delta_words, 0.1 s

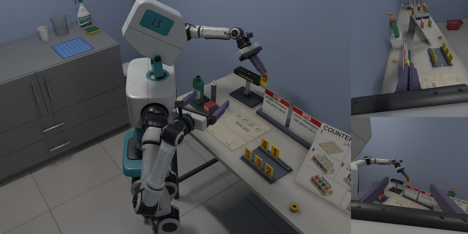R 97 843 1140, 54 7 84, 84 -4 -54, 128. L 411 1036 1601, 50 57 -65, -79 0 -61, 3. Base. Camera 1323, -3 63 78, 100 4 0

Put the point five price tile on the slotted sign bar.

R right 0 L left 7 down 2 away 50 tipaway 0 close 2 B500500500
